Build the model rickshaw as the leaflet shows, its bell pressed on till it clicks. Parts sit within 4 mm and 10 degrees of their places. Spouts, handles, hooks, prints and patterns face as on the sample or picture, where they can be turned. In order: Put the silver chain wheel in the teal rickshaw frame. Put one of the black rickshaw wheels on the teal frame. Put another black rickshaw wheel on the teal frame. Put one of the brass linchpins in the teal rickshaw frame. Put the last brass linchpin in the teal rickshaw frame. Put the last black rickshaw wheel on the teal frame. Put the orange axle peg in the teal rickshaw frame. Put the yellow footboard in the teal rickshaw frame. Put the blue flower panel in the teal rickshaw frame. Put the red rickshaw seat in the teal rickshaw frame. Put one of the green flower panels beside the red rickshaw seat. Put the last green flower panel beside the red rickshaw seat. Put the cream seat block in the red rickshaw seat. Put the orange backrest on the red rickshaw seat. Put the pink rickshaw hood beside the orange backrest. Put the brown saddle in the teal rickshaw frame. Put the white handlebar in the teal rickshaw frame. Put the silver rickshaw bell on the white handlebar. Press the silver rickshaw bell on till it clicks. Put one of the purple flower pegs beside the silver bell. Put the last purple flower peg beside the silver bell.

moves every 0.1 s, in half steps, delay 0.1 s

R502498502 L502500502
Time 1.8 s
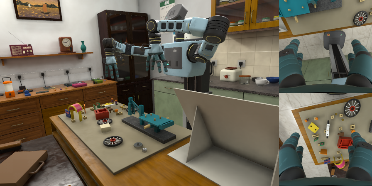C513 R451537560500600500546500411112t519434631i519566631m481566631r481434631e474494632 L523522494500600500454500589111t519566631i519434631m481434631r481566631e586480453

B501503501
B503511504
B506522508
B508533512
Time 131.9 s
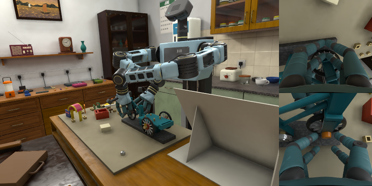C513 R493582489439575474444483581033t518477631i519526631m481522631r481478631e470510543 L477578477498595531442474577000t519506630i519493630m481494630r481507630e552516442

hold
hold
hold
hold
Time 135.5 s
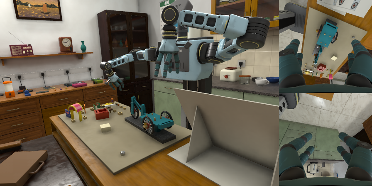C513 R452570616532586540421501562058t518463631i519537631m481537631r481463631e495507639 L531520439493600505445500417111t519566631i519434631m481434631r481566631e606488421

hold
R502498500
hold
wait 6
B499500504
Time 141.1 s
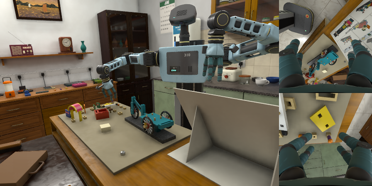C513 R441578577509595529436484575058t518463631i519537631m481537631r481463631e479512623 L577527440492600501482500402111t519566631i519434631m481434631r481566631e654495453

R499484504474578522500
R499484504473578520500
R499484504473580516500e551524522
R496484503472580514500
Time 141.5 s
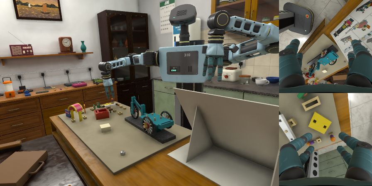C513 R441575577505599512476490596058t518463631i519537631m481537631r481463631e488515629 L577527440492600501482500402111t519566631i519434631m481434631r481566631e654495453

R495488503471580510500
R493492504471580506500e545530513
R493498504470578502500
R493504504469578500500
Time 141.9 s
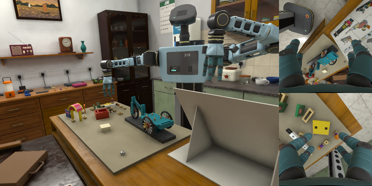C513 R439573577500600495521505598058t518463631i519537631m481537631r481463631e496519632 L577527440492600501482500402111t519566631i519434631m481434631r481566631e654495453

R493508505467578496500
R495512505466578492500e544482514
R497512505465576489500e531400514 Le500500500
R501514504464576485500e511332502
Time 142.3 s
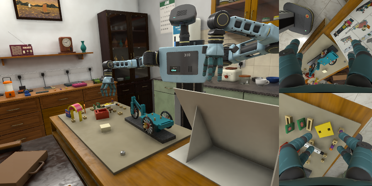C513 R438574577495597478560521577058t518463631i519537631m481537631r481463631e503523633 L577527440492600501482500402111t519566631i519434631m481434631r481566631e654495453

R499512504464576483500e495318485
R497512505464576481500e488346472
R495514507463574479500e486398472
R495514507463572477500e492440481
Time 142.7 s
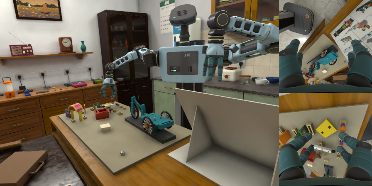C513 R438577576492592461588525541058t518463631i519537631m481537631r481463631e504497633 L577527440492600501482500402111t519566631i519434631m481434631r481566631e654495453

R498514509462568475500e500472492
R497514507464562472500e502496500
R499512506466556472500e505510505
R501510504468548474500e505518507
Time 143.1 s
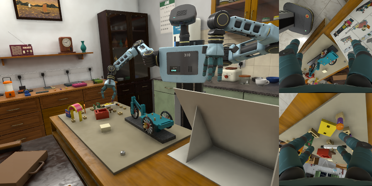C513 R437579577487584447599516500058t518463631i519537631m481537631r481463631e503490631 L577527440492600501482500402111t519566631i519434631m481434631r481566631e654495453

R500508502475536478500
R502506502485522487500
hold
hold
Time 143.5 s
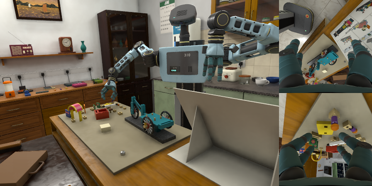C513 R437580577484577439597501476058t518463631i519537631m481537631r481463631e503493632 L577527440492600501482500402111t519566631i519434631m481434631r481566631e654495453

hold
hold
R499512496498500500500
R498524492
R498534488
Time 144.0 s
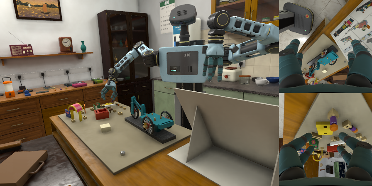C513 R437581577484577438597500475058t518463631i519537631m481537631r481463631e503493632 L577527440492600501482500402111t519566631i519434631m481434631r481566631e654495453

R498536488
R498530490
R500522492
hold
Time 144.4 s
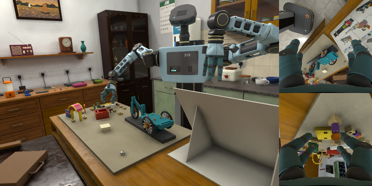C513 R436586575484576437597500475058t518463631i519537631m481537631r481463631e500496632 L577527440492600501482500402111t519566631i519434631m481434631r481566631e654495453

R504508497
Ri500504501
Rt500506500i500495501m500494500r500506500
Rt500512500i500489500m500488500r500512500
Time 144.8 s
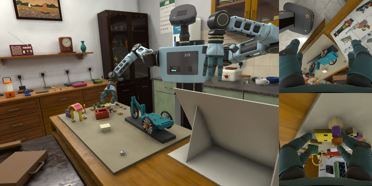C513 R436588575484576438597500475054t518463631i519533630m481537631r481463631e499497632 L577527440492600501482500402111t519566631i519434631m481434631r481566631e654495453

Rt500512500i500488500m500488500r500512500
Rt500512500i500488500m500488500r500512500
Rt500498500i500500499m500488500r500512500
Rm500488500r500512500
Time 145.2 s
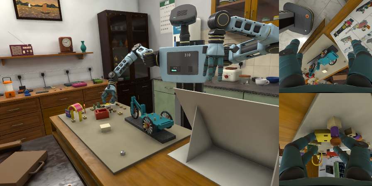C513 R436588575484576438597500475042t518472631i519530632m481525631r481475631e499497632 L578527440491600501482500402111t519566631i519434631m481434631r481566631e654495453

Rt500504499i500493499m500498499r500502499
Rt500509498i500488498m500497497r500504497
Rt500512498i500483497m500494496r500506496
hold
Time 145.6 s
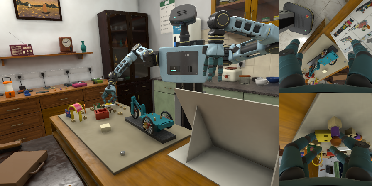C513 R436588575484576438597500475042t518473631i519531631m481517630r481484630e499497632 L578527440492600501482500402111t519566631i519434631m481434631r481566631e654495453

Rr500505498
hold
Ri500483497
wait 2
Re493492495
Re479472486
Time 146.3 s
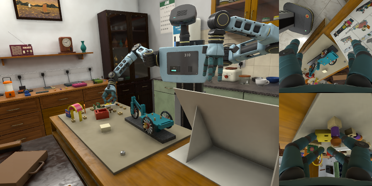C513 R436588575484576438597500475041t518473631i519531631m481511627r481490627e499497632 L577527440492600501482500402111t519566631i519434631m481434631r481566631e654495453

Re467456476
Re459452469
Re456450464
Re455452460
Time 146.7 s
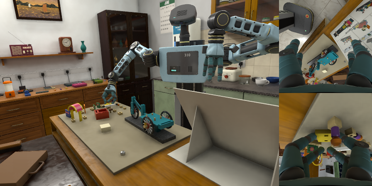C513 R436588574484576437597500475041t518473631i519531631m481511627r481490627e495492629 L577527440492600501482500402111t519566631i519434631m481434631r481566631e654495453

Re455456458
Re454458454
Re454462452
Re453464448
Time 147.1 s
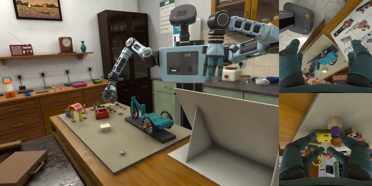C513 R436588574484576437597500475041t518473631i519531631m481511627r481490627e488484622 L577527440492600501482500402111t519566631i519434631m481434631r481566631e654495453

Re452468444
Re452470440
Re450474434
Re449478428
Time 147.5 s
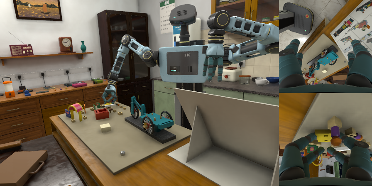C513 R436588574484576438597500475041t518473631i519531631m481511627r481490627e480478613 L577527440492600501482500402111t519566631i519434631m481434631r481566631e654495453

R502492500e460476432
R507474495500502500500e484466448
R521458484500504500500t501508498i500485497m500502501r500498501e514454467
R546450464500508500500t501506499i500489498m500506502r500494502e539444482
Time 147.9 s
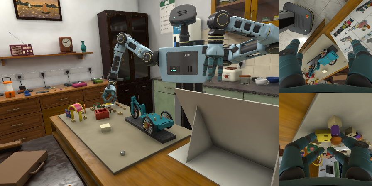C513 R436587574484577438597500475041t518473631i519531631m481511627r481490627e474474603 L577527440492600501482500402111t519566631i519434631m481434631r481566631e654495453

R564454442500512500500t500505499i500491498m500507502r500493502
R568466421502518500500t500506499i500489498m500504501r500496501
R547476407502520500500t500507499i500488498m500500501r500500501
R503482393502522498500t500506499i500489498m500500501r500500501
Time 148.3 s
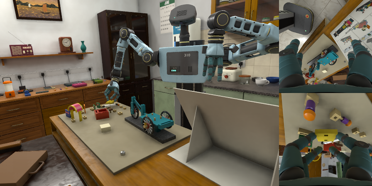C513 R444580566480577440595500468042t519473631i519531631m481516629r481484629e481466601 L577527440492600501482500402111t519566631i519434631m481434631r481566631e654495453

R469478386502520498500t500505499i500490499m500501501r500499501
R453468377500518498500t500506499i500490498m500501500r500499500
R454456372500516500500i500488498m500499499r500501499
R466446368500512500500t500508499i500487498m500497499r500502499
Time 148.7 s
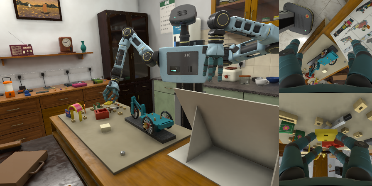C513 R442577548474578443590500457042t519473631i519531631m481517630r481484630e484468606 L577527440492600501482500402111t519566631i519434631m481434631r481566631e654495453

R480436369500510500500t500509498i500485497m500496499r500504499
R494430369498510500500t500510498i500484497m500496499r500504499
R507428370498510502500t500507498i500489498m500501500r500499500
R521428371498508502500t500505499i501491498m500504501r500496501
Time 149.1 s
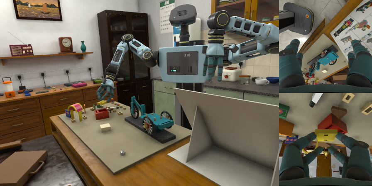C513 R438568527471579446588499452041t519473631i519530631m481514629r481487629e479480613 L577527440492600501482500402111t519566631i519434631m481434631r481566631e654495454

R535426377498508502500t500506499i501489498m500503501r500497501
R550426382498508502500t500506499i501491498m500503501r500497501
R564426390498508500500i501491498
R575428395498508500500i501489498m500501500r500500499
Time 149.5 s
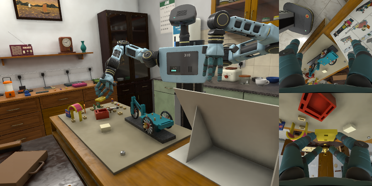C513 R442557506468579447585500448042t519472631i519531631m481516629r481484629e468490608 L577527440492600501482500402111t519566631i519434631m481434631r481566631e654495453

R587430405498508500500t500508498i501488498m500498499r500502499
R597432416498508500500i501486497m500497499r500504499e432668352
R606432426498510500500t500509498i501485497m500495499r500504499e453654326
R618434436498510500500t500510498i501483497m500495499r500505499e476618307
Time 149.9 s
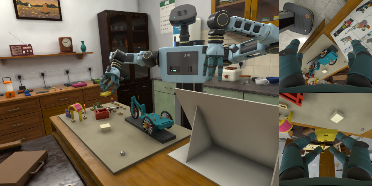C513 R455546490466579449583500444042t519473631i519531631m481516629r481485629e455512592 L577527440492600501483500402111t519566631i519434631m481434631r481566631e654495454

R628436448500510502500i501483496m500496498e495568301
R637440461500510502500i501483496e508516311
R642446476500512502500i501483496m500499499r500501499e517470327
R645454492500516502500e523406351
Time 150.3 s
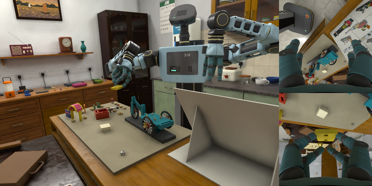C513 R474536481463578450579499439041t519473631i519530631m481511627r481489628e452527562 L577527440492600501482500402111t519566631i519434631m481434631r481566631e654495454

R635478494501520504500i501483496e530382374 Le498500498
R614518479501524504500i501483496e543402386
R591560457500524502500i501483496e549442399
R569590437500522500500i502483496e552462412
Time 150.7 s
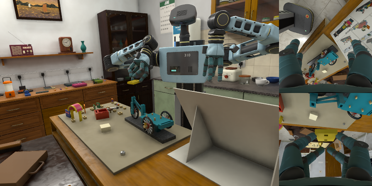C513 R496531478456577454573500431041t519473631i519530631m481511627r481490627e456512539 L578527440492600501482500402111t519566631i519434631m481434631r481566631e654495454

R555604426498518500500i502483496e552464424
R544610424498516500500i502483496e557464430
R537606429498514500500i502483496e561466435
R531596439498512500500i502483496e558486442
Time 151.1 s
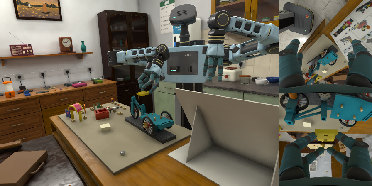C513 R506546467450577459564501423041t519473631i519530631m481511627r481490627e466506524 L577527440492600501482500402111t519566631i519434631m481434631r481566631e654495453

R524586455498510498500i502483496e542508457
R515574471i502483496e531522469
R507558484500504498500i502483496
R501536496500502498500i502483496
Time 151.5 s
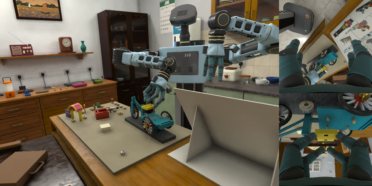C513 R511560458447576462559501419041t519473631i519530631m481511627r481490627e474505516 L578527440492600501482500402111t519566631i519434631m481434631r481566631e654495454

Ri502483496
Rt500508499i502488498m500504502r500496502
Rt500505499i502491498m500507502r500493502
Ri502491498m500507502r500493502
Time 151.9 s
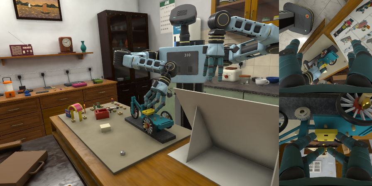C513 R511564457447576463558500419041t519473631i519530631m481511627r481489627e475507515 L578527440491600501482500402111t519566631i519434631m481434631r481566631e654495454

Ri502491498
Ri502491499r500498501
R498500502i502491499
R496500503i503491498
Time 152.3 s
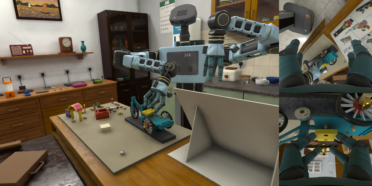C513 R511565457447576463558500419042t519472631i519531631m481517629r481483629e475507515 L578527440491600501482500402111t519566631i519434631m481434631r481566631e654495454

Ri503490498
Ri503490498
Ri503491498
Ri503491498
Ri503491498
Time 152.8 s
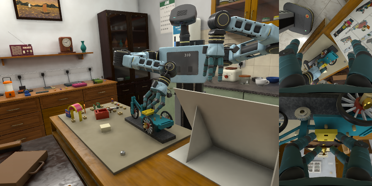C513 R511565457447576463558500419042t519472631i519531631m481518629r481483630e475507515 L578527440491600501482500402111t519566631i519434631m481434631r481566631e654495454

Ri503491499
R503502505497502505500i503491499
R505504507494504509500i503491499
R505508507i503490498
R503510505i503490498
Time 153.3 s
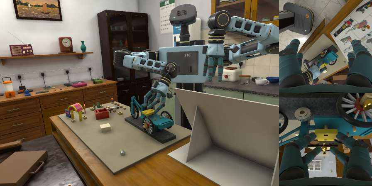C513 R511565458445574462557500418042t519473631i519531631m481518629r481483630e476507514 L578527440492600501482500402111t519566631i519434631m481434631r481566631e654495454

R501512504498502502500i503490498
R498512502i503491498
R498512502i503491498
R500512502i503491498
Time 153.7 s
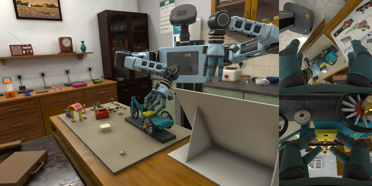C513 R511567458443573462556501417042t519472631i519531631m481518629r481483630e477508513 L578527440491600501482500402111t519566631i519434631m481434631r481566631e654495454

Ri503491499
Ri503491499
Ri503491499
Ri503490498
R498500502i503490498
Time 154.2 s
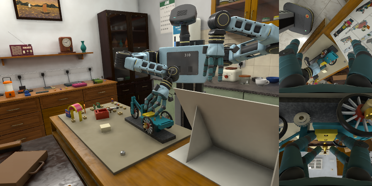C513 R511568458443573462556501417042t519472631i519531631m481518629r481483630e477509513 L578527440491600501482500402111t519566631i519434631m481434631r481566631e654495454

Ri503490498
Rt500503499i502495499
Rt500501500i500499500
Rt500498500i500502500m500502500r500498500
Rt500496500i500504500m500504500r500496500
Rt500492500i500508500m500512501r500487501
Ri500508500m500513501r500486501
Rt500498500i500508500m500511501r500488501
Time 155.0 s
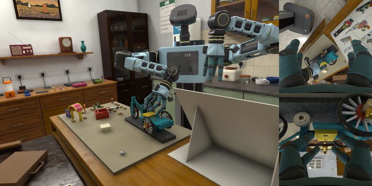C513 R511569458443573462556501417053t519466631i519535631m481524630r481476630e477509513 L578527440491600501482500402111t519566631i519434631m481434631r481566631e654495454

Rm500507501
hold
Ri500500499r500497500
Ri500499500r500496500
Ri500498500
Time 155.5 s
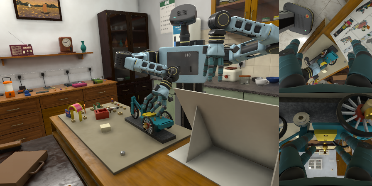C513 R511569458443573462556501417058t519466631i519540631m481533631r481468631e477509513 L578527440491600501482500402111t519566631i519434631m481434631r481566631e654495454

Ri500495500r500496500
Ri500494500r500496500
R499498504r500495500
R504482509
R511462512t500505500i500496500m500495500r500503501
R527438513501500496500t500512500i500488500m500488500r500511500e513456495
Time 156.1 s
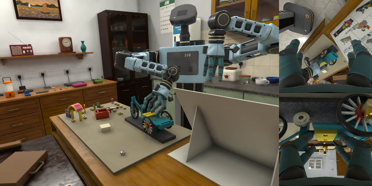C513 R512568458443573462556501417053t519466631i519535631m481533631r481466631e477509513 L578527440491600501482500402111t519566631i519434631m481434631r481566631e654495454

R545422511505502493500t500512500i500488500m500488500e527428491
R575426508506502489500t500512500i500488500m500489500r500512500e551412482
R601442505509502486500t500505500i500495500m500495500r500505500e574424471
R611488503509502484500t500504500i500495500m500496500r500505500e582462463
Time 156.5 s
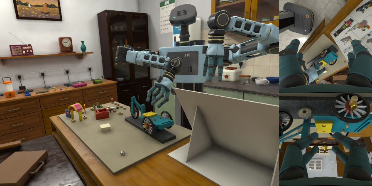C513 R518558459445575463556500417029t519478631i519524631m481522631r481476631e481500512 L577527440492600501482500402111t519566631i519434631m481434631r481566631e654495454

R606534501509502484500t500503499i500496499m500496499r500504499
R584576500509502484500t500506498i500491497m500491497r500509497
R561600500509502484500t499500500i500498500m500499500r500502500
R539606500509500486500t500498501
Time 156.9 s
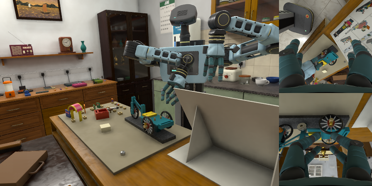C513 R535560459451581468555500416018t519484630i519518630m481516630r481482630e493497506 L578527440491600501482500402111t519566631i519434631m481434631r481566631e654495454

R522598500507500486500
R503578493m500502501
R487556488503500493500
R486534489
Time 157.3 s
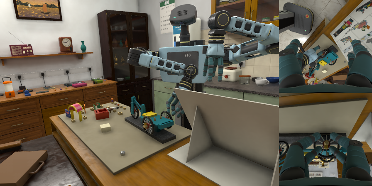C513 R540576459457586473554500416019t519482631i519517631m481517631r481483631e497506503 L578527440491600501482500402111t519566631i519434631m481434631r481566631e654495453

hold
hold
R498500502
hold
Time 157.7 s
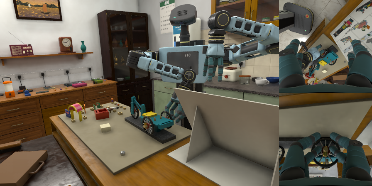C513 R538580457458587473554500416020t519482631i519518631m481518631r481483631e496509503 L578527440491600501482500402111t519566631i519434631m481434631r481566631e654495454

hold
R496498503
R494498499
R491498498
R491498496
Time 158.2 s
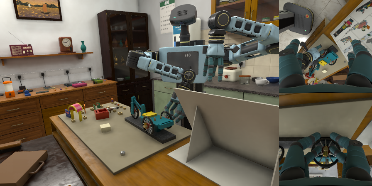C513 R538580457458587473554500416020t519482631i519518631m481518631r481483631e495509503 L578527440491600501482500402111t519566631i519434631m481434631r481566631e654495454

R489500496
R489500496
R491500498
R494498499
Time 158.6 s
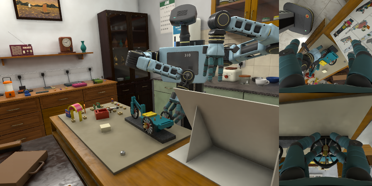C513 R536580456458587473554500416020t519482631i519518631m481518631r481483631e494509503 L578527440491600501482500402111t519566631i519434631m481434631r481566631e654495454

hold
hold
hold
hold
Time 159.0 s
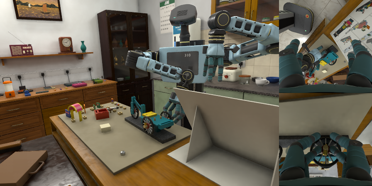C513 R536580455458587473554500416020t519482631i519518631m481518631r481483631e494509503 L578527440491600501482500402111t519566631i519434631m481434631r481566631e654495454

hold
hold
hold
R513490512e506488499
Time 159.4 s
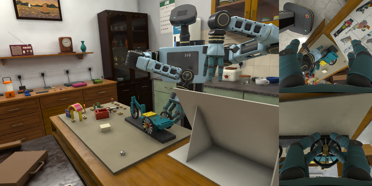C513 R536580455458587473554500416020t519482631i519518631m481518631r481483631e494509503 L578527440491600501482500402111t519566631i519434631m481434631r481566631e654495454

R523480524498500498500t500502500i500499500m500499500r500501500
R511476545486500493500t500505498i500494498m500494498r500506498
R488480562475500487500t500503500i500497500m500497500r500503500
R457488572466502482500t500504499i500493498m500493498r500506498
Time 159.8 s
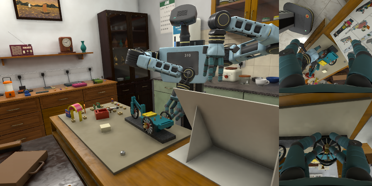C513 R538577459460586470554496416014t519485630i519515630m481515631r481485630e494507504 L578527439491600501482500402111t519566631i519434631m481434631r481566631e654495454

R438496578463502477500t500499501i500501501m500501501r500498501
R428504577462500475500t500504499i500494498m500494498r500506498
R427510574462500475500t500499500i500502501m500502501r500498501
R434524560465500476500t500499500e405514586
